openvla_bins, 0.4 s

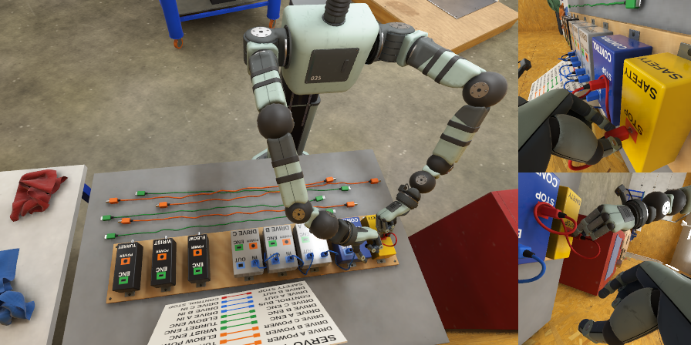R 311 230 762, 43 86 29, 82 -50 26, 20, tips 13 17 104, 13 62 105, 6 36 62, -8 34 55. L 412 201 893, 4 95 31, 99 -8 11, 0, tips 10 -30 104, 13 -49 106, 5 -38 53, -8 -36 47. Base. Camera 1778, 4 -49 -87

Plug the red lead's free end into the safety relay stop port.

128 128 128 128 128 128 65 128 128 128 128 128 128 128 128 128 128 128 128 133 130 135 128 128 128 0 130 128 128 128 128 128 128 128 128 128 128 128 128 128 128
